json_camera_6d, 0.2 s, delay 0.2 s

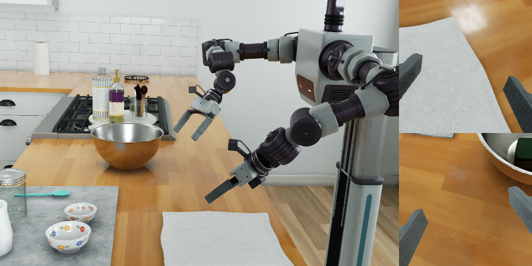R -46 -2 1667, -60 78 -19, -57 -25 78, 104. L 58 157 1305, -64 55 54, 52 -22 83, 104. Camera 1510, 5 -96 -27
{"right": {"position": [-0.046, -0.002, 1.667], "rotation": [-0.561, -0.578, -0.593, -0.574, -0.246, 0.781], "gripper": 0.104}, "left": {"position": [0.058, 0.157, 1.305], "rotation": [-0.572, -0.807, 0.145, 0.517, -0.218, 0.828], "gripper": 0.104}}

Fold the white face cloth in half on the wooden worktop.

{"right": {"position": [0.039, 0.038, 1.631], "rotation": [-0.472, -0.560, -0.681, -0.705, -0.225, 0.673], "gripper": 0.104}, "left": {"position": [0.051, 0.201, 1.316], "rotation": [-0.548, -0.816, 0.185, 0.559, -0.193, 0.807], "gripper": 0.104}}
